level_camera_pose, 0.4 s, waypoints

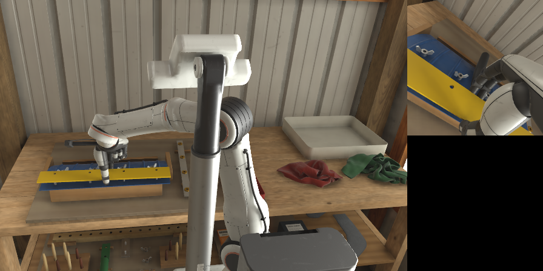R -308 739 1071, -1 100 5, -19 -5 98, 57, tips 22 26 177, 33 104 178, 8 104 178, -14 61 79, -31 59 72. Base. Camera 861, 3 47 88, 100 -6 0
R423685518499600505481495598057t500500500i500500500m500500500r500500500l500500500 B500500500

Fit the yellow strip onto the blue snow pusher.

R423685516500600504480496598042t501520497i499491499m500489497r499500500l501500500
